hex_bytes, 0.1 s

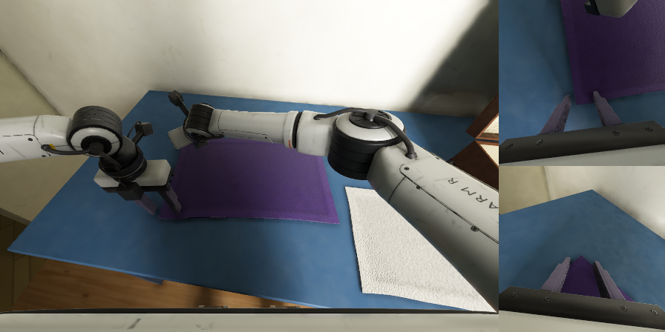R -206 449 470, -41 73 55, 80 -1 60, 57. L -220 454 221, 4 100 0, 100 -4 1, 55. Base. Head 0 52. Camera 478, 0 78 62, 100 0 0

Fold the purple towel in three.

7EE8018148008008008CD8017FF80D800800800923800800800800800
